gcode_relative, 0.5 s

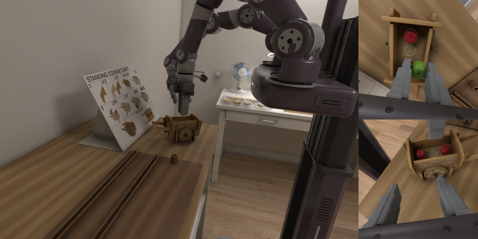R 441 -151 138, -45 61 -65, 81 59 0, 60. L 402 -10 130, -1 2 -100, -53 85 2, 25. Base. Camera 197 927 432, 21 -92 -33, -97 -25 7

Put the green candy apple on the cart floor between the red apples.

T2 G91 G1 X2.0 Y-13.7 Z-2.2 A-0.6 B-0.4 C2.4 S23.0
